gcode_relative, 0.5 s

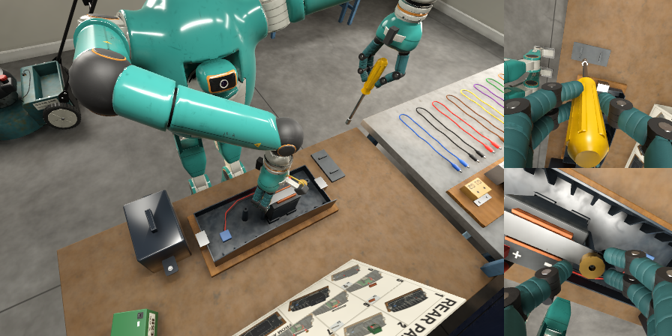R 477 -12 157, 1 -3 -100, 48 -88 3, 29, tips 0 -24 145, 12 23 147, -12 22 147. L 391 318 364, 0 0 -100, 99 16 0, 13, tips 0 16 145, 12 -12 145, -12 -16 146. Base. Camera 706 -221 742, -47 30 -83, 47 88 6

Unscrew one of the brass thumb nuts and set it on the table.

T1 G91 G1 X2.3 Y0.2 Z0.5 A0.0 B0.0 C-39.3 S17.1
T1 M100 (thumb) 0.0 5.5 0.9
T1 M100 (index) 0.0 -4.5 0.2
T1 M100 (middle) 0.0 -5.2 0.0
T2 G91 G1 X0.0 Y0.0 Z0.0 A0.0 B0.0 C0.0 S0.0
